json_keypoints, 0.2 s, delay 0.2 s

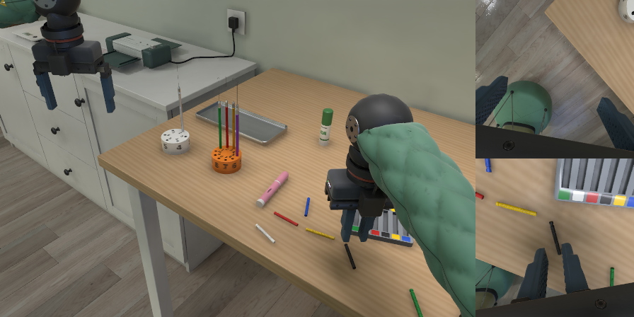R 536 -664 859, 0 0 -100, 13 -99 0, 19. L 705 -137 990, 0 0 -100, 0 -100 0, 110. Camera 40 -518 1338, 82 9 -56, 10 -99 0
{"right": {"points": [535.9, -663.5, 979.2, 533.6, -644.7, 859.1, 538.6, -682.9, 859.2]}, "left": {"points": [705.3, -137.5, 1110.4, 705.1, -202.1, 990.2, 705.0, -72.1, 990.6]}}

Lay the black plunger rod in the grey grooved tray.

{"right": {"points": [534.3, -659.7, 966.7, 531.5, -640.8, 846.7, 537.3, -679.0, 846.8]}, "left": {"points": [705.3, -137.1, 1110.4, 705.2, -201.9, 990.3, 705.1, -71.9, 990.5]}}
